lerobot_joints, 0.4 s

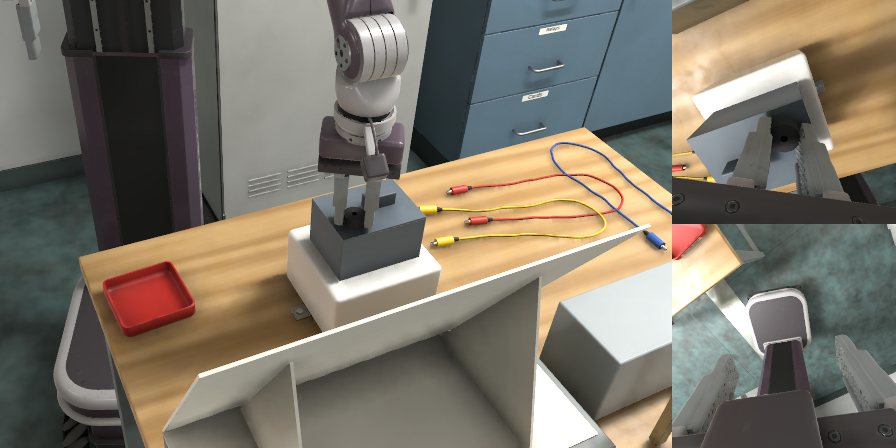R joints -19 13 21 119 0 27 19, 349 -86 291, -1 0 -100, 0 -100 0, 94. L joints 21 61 12 62 0 45 151, 546 373 179, 0 0 -100, -16 -99 0, 26. Torso joints 903. Camera 1278 253 777, -76 10 -64, 8 99 7
{"right_j1.pos": -19.5, "right_j2.pos": 13.0, "right_j3.pos": 21.4, "right_j4.pos": 119.0, "right_j5.pos": 0.4, "right_j6.pos": 27.0, "right_j7.pos": 19.1, "right_grip.pos": 100, "left_j1.pos": 20.7, "left_j2.pos": 60.7, "left_j3.pos": 11.6, "left_j4.pos": 62.3, "left_j5.pos": -0.3, "left_j6.pos": 45.3, "left_j7.pos": 150.5, "left_grip.pos": 27, "t1.pos": 902.8}

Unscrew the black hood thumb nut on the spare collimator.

{"right_j1.pos": -19.5, "right_j2.pos": 13.0, "right_j3.pos": 21.4, "right_j4.pos": 119.0, "right_j5.pos": 0.4, "right_j6.pos": 27.0, "right_j7.pos": 19.1, "right_grip.pos": 100, "left_j1.pos": 20.6, "left_j2.pos": 60.9, "left_j3.pos": 11.6, "left_j4.pos": 62.0, "left_j5.pos": -0.3, "left_j6.pos": 45.6, "left_j7.pos": 160.9, "left_grip.pos": 43, "t1.pos": 902.7}
